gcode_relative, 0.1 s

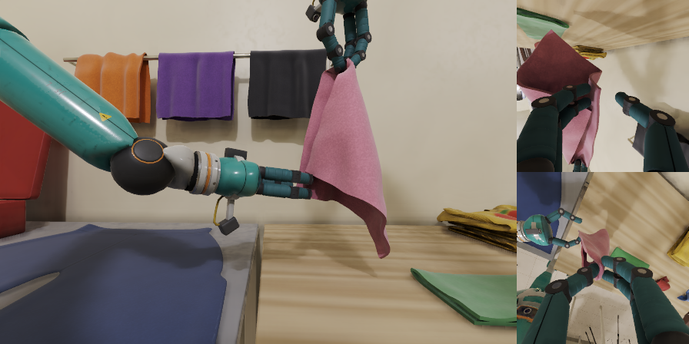R 564 -97 1142, 9 -5 -99, 58 -81 9, 0, tips 0 -12 146, 12 5 148, -12 5 146. L 573 -16 935, 56 -82 -13, 82 57 0, 34, tips 0 26 145, 12 -25 146, -12 -25 147. Base. Head 6 0. Camera 182 9 959, 100 10 0, 10 -100 0

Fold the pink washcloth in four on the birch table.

T2 G91 G1 X0.2 Y-2.1 Z-0.5 A0.0 B0.0 C0.0 S28.1
T2 M100 (thumb) 0.0 -1.1 0.0
T2 M100 (middle) 0.0 1.1 0.0
